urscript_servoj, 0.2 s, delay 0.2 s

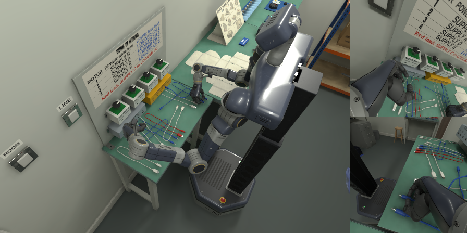R joints 43 26 -55 66 58 -99 -68, 352 -159 1, -48 -4 -88, 8 99 -9, 0, tips 17 35 107, 19 56 109, 6 43 74, -10 40 66, -21 39 59. L joints 65 38 -22 86 72 -99 26, 473 361 292, 9 -87 -48, -93 -25 26, 10, tips 17 -29 106, 18 -65 108, 6 -43 75, -10 -40 66, -21 -39 60. Torso joints 666. Base. Camera 17 817 1216, 28 -51 -81, -86 -51 2
servoj([0.7474, 0.4454, -0.9518, 1.1456, 1.0107, -1.7332, -1.1934]) # right
rq_move(255) # right
set_thumb([0.017, 0.035, 0.107]) # right
set_index([0.019, 0.056, 0.109]) # right
set_middle([0.006, 0.043, 0.074]) # right
set_ring([-0.010, 0.040, 0.066]) # right
set_little([-0.021, 0.039, 0.059]) # right
servoj([1.1311, 0.6620, -0.3816, 1.5052, 1.2578, -1.7235, 0.4526]) # left
rq_move(227) # left
set_thumb([0.017, -0.029, 0.106]) # left
set_index([0.018, -0.065, 0.108]) # left
set_middle([0.006, -0.043, 0.075]) # left
set_ring([-0.010, -0.040, 0.066]) # left
set_little([-0.021, -0.039, 0.060]) # left
set_torso([0.666])
set_base([0.000, 0.000, 0.0000])

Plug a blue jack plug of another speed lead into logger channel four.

servoj([0.7438, 0.4471, -0.9534, 1.1439, 1.0065, -1.7378, -1.1836]) # right
set_thumb([0.019, 0.049, 0.099]) # right
set_index([0.021, 0.044, 0.101]) # right
set_middle([0.006, 0.043, 0.069]) # right
set_ring([-0.010, 0.040, 0.060]) # right
set_little([-0.020, 0.040, 0.055]) # right
servoj([1.1310, 0.6624, -0.3815, 1.5070, 1.2581, -1.7241, 0.4545]) # left
rq_move(228) # left
set_thumb([0.017, -0.029, 0.105]) # left
set_index([0.017, -0.065, 0.108]) # left
set_middle([0.006, -0.043, 0.074]) # left
set_ring([-0.010, -0.041, 0.066]) # left
set_base([0.000, 0.000, 0.0004])
